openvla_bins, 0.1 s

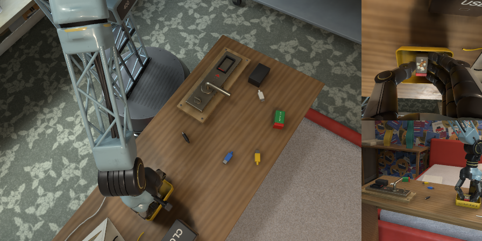R -93 231 800, 12 39 91, -59 77 -26, 24, tips 0 -25 175, 30 22 178, 0 23 178, -30 22 178. Camera 1626, -13 -39 -91

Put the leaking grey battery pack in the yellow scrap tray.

128 128 128 128 128 128 51 128 126 128 128 130 128 128 130 128 128 130 128
